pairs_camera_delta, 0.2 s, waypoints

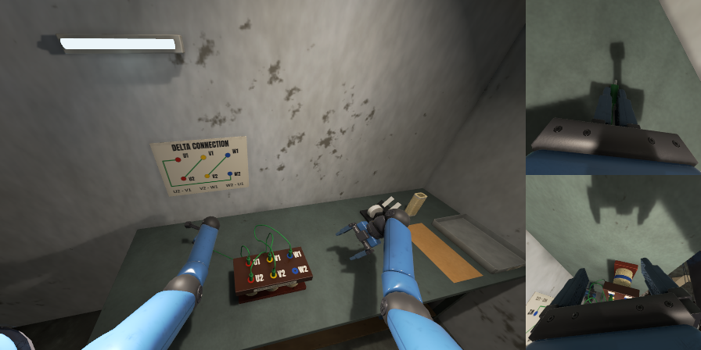R 352 297 789, -57 62 53, 34 77 -53, 94. L -326 349 948, -46 60 65, 40 -51 76, 13. Base. Camera 839, 0 -83 -56

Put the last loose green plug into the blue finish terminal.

R: position x=+0 y=+0 z=+0 | L: position x=+2 y=-8 z=-6 rotation rx=+1.5 ry=-0.3 rz=-1.4 grip=-13 | base forward=+0 left=+0 turn_left=+0.0
